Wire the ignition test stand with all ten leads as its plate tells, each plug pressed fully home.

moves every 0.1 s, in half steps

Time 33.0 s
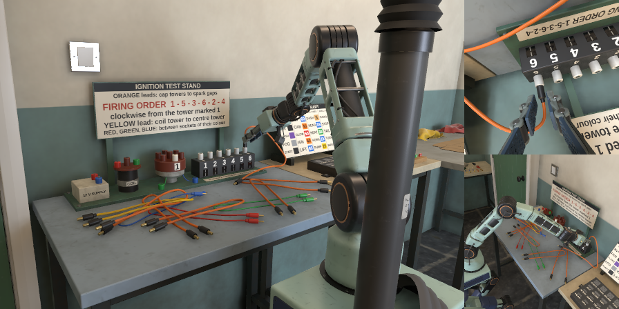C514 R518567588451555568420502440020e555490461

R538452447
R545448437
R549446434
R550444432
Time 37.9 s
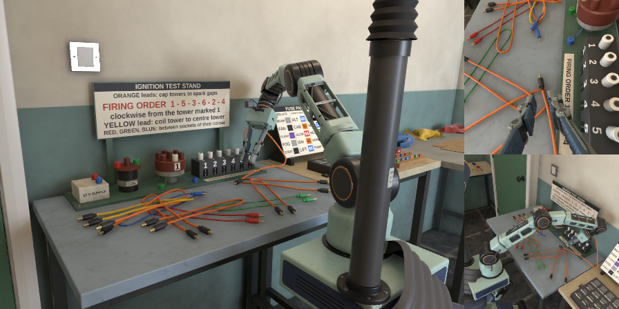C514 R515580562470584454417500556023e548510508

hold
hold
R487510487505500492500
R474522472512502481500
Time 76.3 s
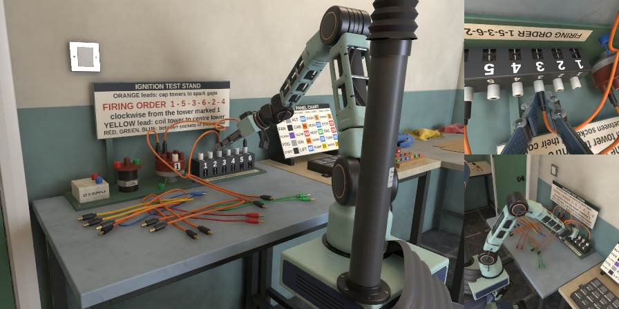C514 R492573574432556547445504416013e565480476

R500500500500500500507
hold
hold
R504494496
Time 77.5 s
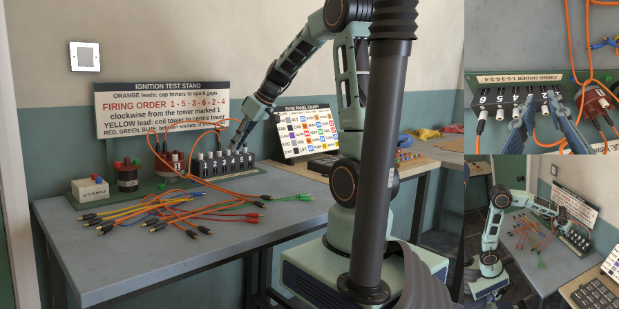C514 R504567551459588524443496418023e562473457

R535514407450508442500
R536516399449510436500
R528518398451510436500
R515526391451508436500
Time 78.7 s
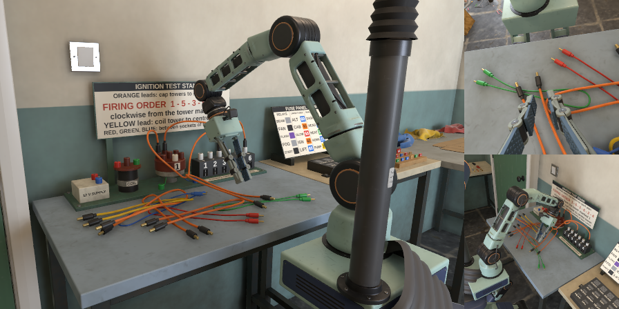C514 R507580508538585464431500428023e535486473

R500500500
R504504494
R517516485498502498500
R528526474
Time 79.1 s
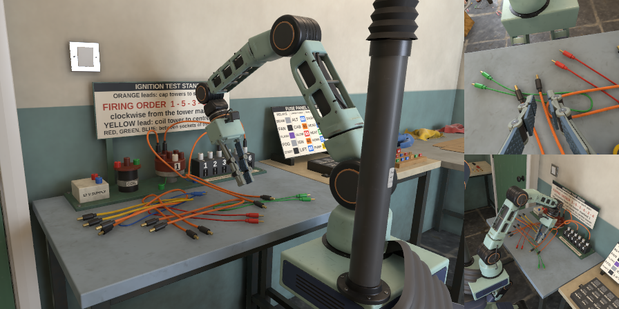C514 R509583505538585463430500429023e536485472

R537536467498504500500
R537540465498504500500
R526542476
R513538485
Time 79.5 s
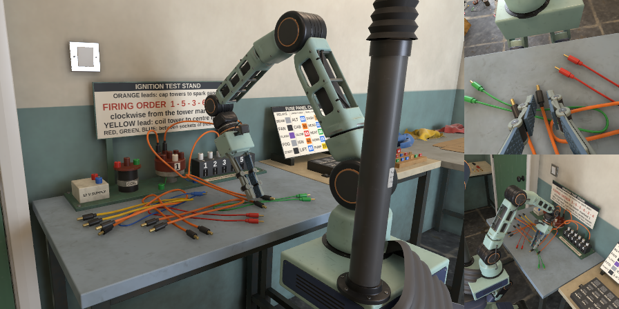C514 R516591499538584461429500430023e538483471

R509534493
R504526496
hold
R500504500500500500497
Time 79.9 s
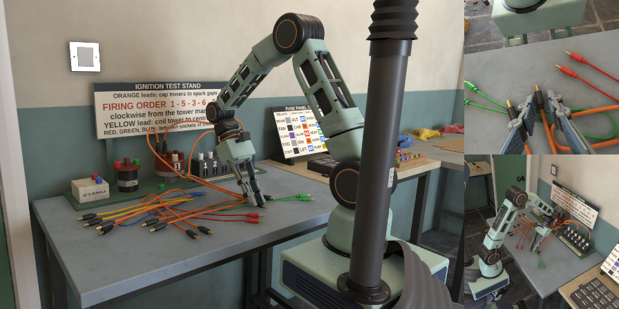C514 R517595498538584461429500430023e537484472

R500504500500500500476
hold
hold
hold
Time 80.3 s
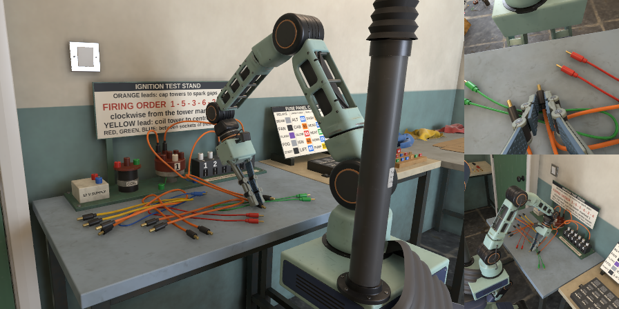C514 R517595499538584461429500430014e537484472

hold
hold
R511496485
R526488470
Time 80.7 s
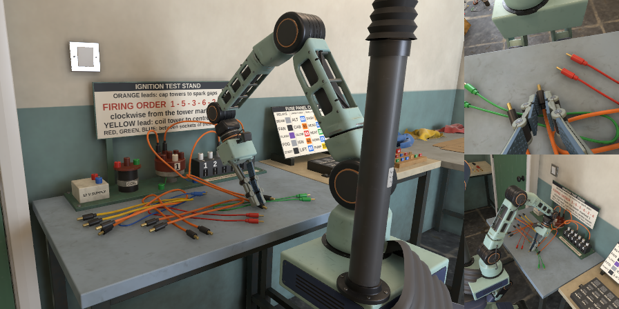C514 R519595496538584461429500430013e538484471

R540486457
R544488453502502500500
R529476464512506499500
R503456484526508500500
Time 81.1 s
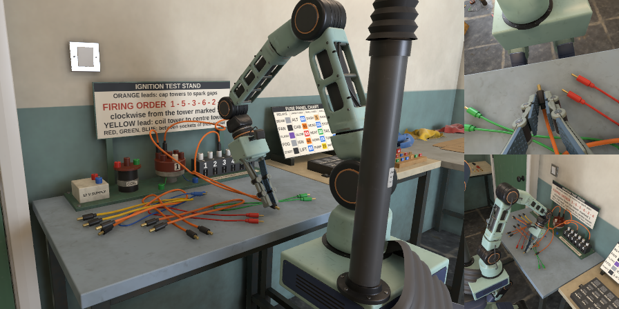C514 R526590488537587466427504432013e546477462

R467438515540512501500
R437430541548516504500
R422428554552520506500
R417432558554520508500
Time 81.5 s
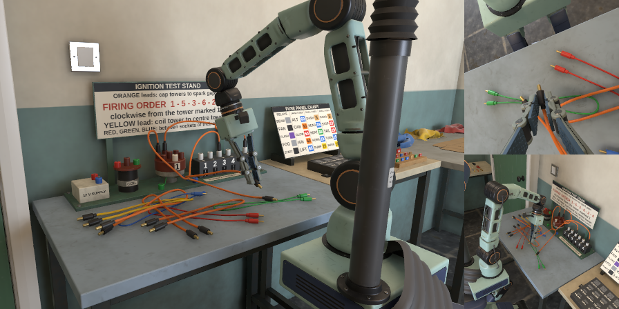C514 R512575497531595495418524447013e553473450

R413436563555520512500
R411446563555520514500
R407452565555520516500
R402460567553518518500
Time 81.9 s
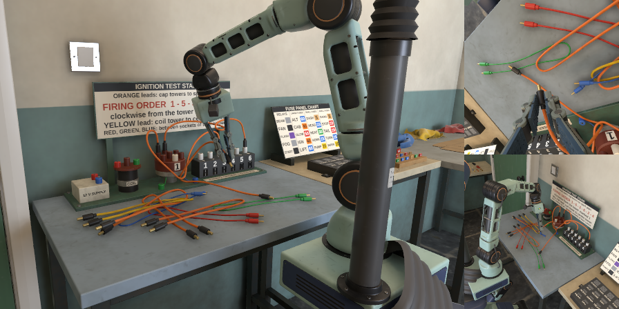C514 R492563511523593529409531472013e551473448

R402462569552518522500
R404464569552518522500
R404464569552516524500
R400464570552514526500
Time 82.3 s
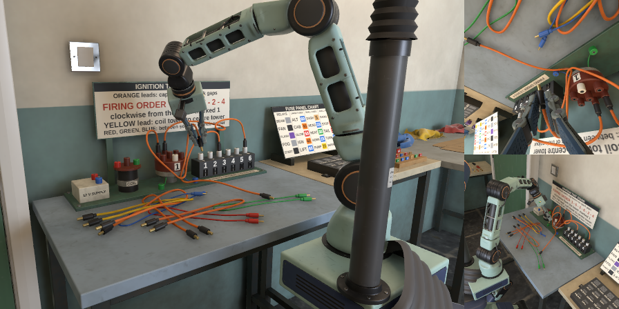C514 R471555525514579559403522494013e541476450

R402466569550512528500
R408472571548512528500
R428494571538508523500
R450518572529504518500
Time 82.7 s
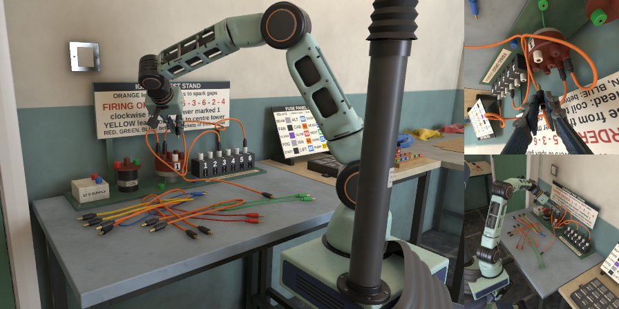C514 R453551540507560580400503506013e527482451

R477538566517502509500
R494546554
R503540540502500500500
R506530529
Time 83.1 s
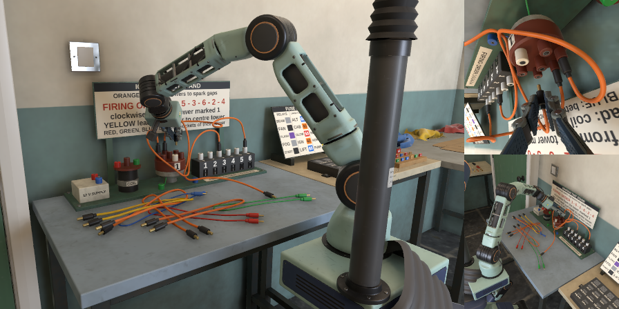C514 R451560551506556583400500507013e520488455

R503518514
R502506504500498500500
hold
hold
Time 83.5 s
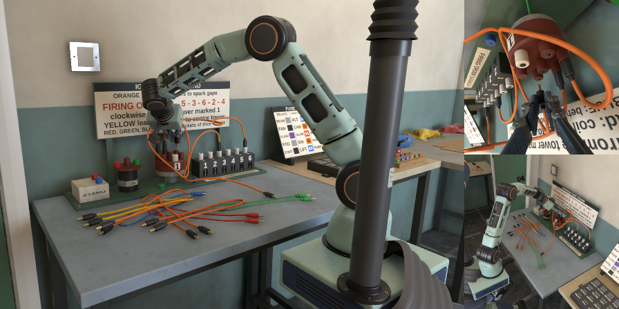C514 R451561552505556583400500506013e520488456

hold
R496504502
R494508502
R494508500
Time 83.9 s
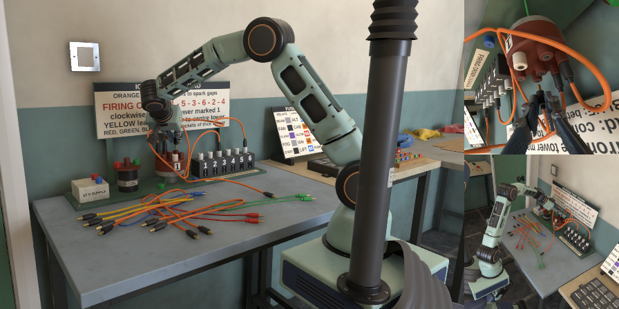C514 R451562552505556583400500506013e519489456

R498508500
R500510500
R500512500
R500508496
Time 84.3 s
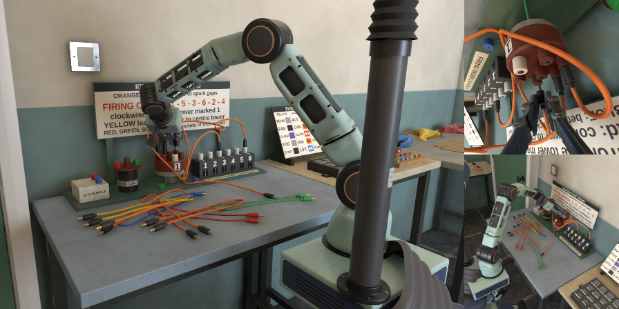C514 R450564552505556583400500506013e518489456

R498508494
R496508496
R494510502496500500500
R496510504
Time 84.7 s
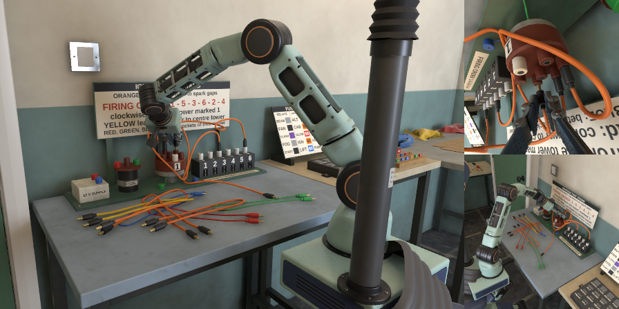C514 R450564552506556583400500507013e518490456

R502512506
R504512502
R506514498
R502516498496502500500
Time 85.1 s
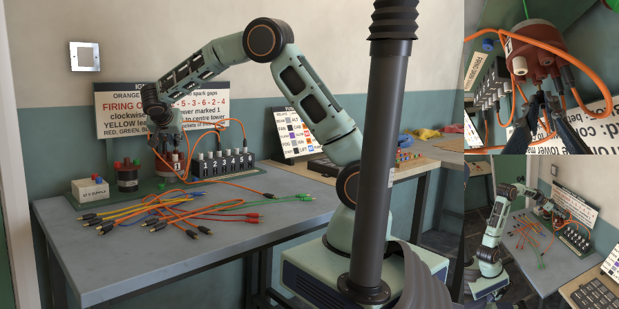C514 R451564552504555583400499506013e518489456

R500518498
R498518498
hold
hold
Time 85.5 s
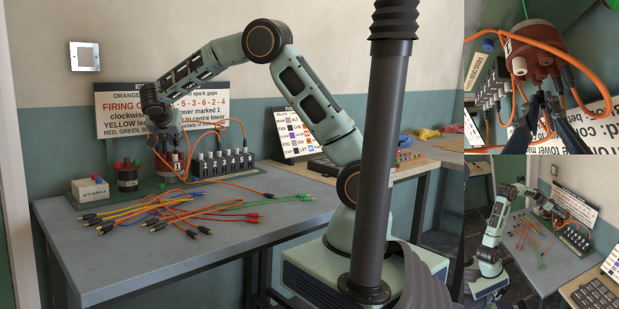C514 R450564552505555583400499507013e518489456

R500506500
R500498502498500498500
R500496504
R502496504
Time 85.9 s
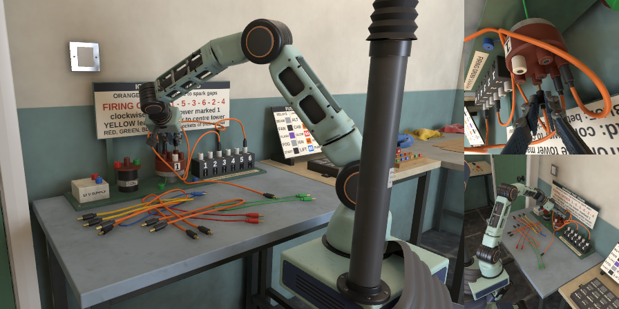C514 R450563552506556583400500507013e518489456

R502502504
R500508502
R500508498
R498508494498498500500
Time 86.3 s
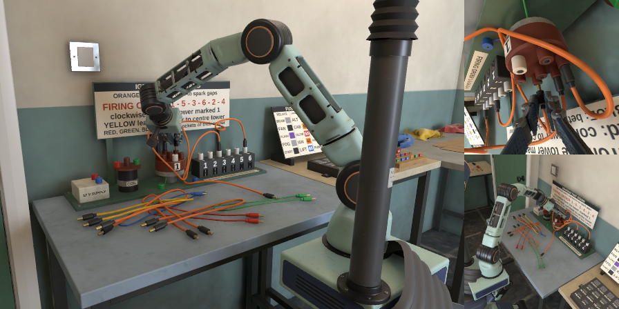C514 R451564552506555583400500507013e518489456

R496508498
R494510502
R496510504
R502512506498500502500
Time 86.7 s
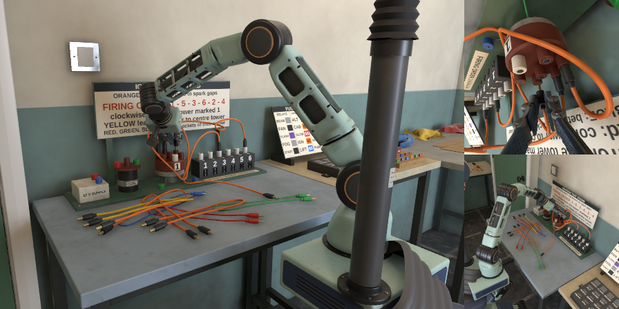C514 R450564552506556583400500507013e518490457

R504514502
R506514500
R502516498
R500518498
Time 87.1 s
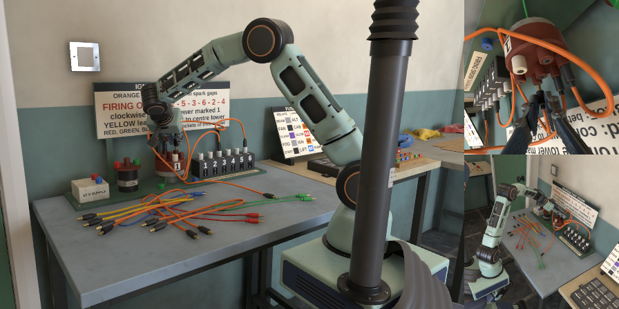C514 R451564552505555583400499506013e518489456

R498518500
R498518500494500498500
hold
hold
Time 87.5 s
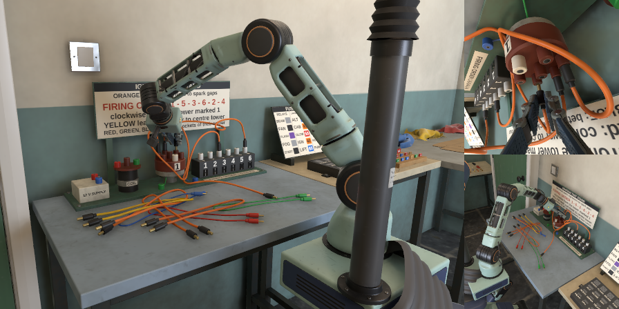C514 R451564552505556583400499507013e518489456

R500508500498500500500
R500498500500500500500
R498496496
R499496492
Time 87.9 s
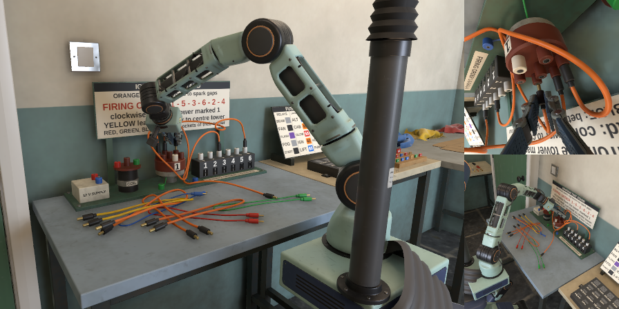C514 R450563552505556583400499507013e518489456

R499502492
R500508496
R500508496498500500500
R498506496
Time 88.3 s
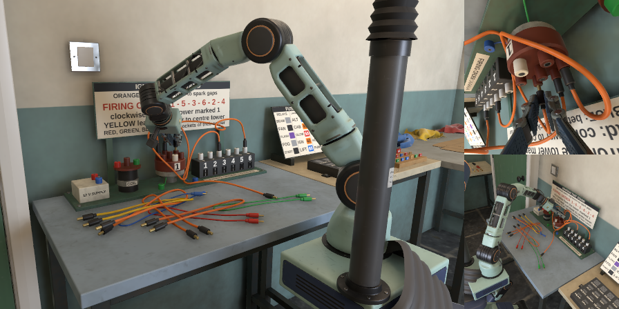C514 R450564551505556583400499507013e518489456

R496506498
R494506502
R496508504
R500508506
